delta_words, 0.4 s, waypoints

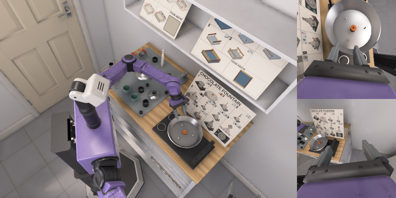R 387 937 143, 39 53 75, 89 0 -46, 94. L 197 1169 619, 25 84 -48, -89 1 -46, 44. Base. Camera 1325, 0 85 53, 100 0 0

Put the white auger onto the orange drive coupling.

R right 0 tipaway 0 L left 39 up 3 away 139 tipnear 3 ccw 26 tipright 3 B500500500
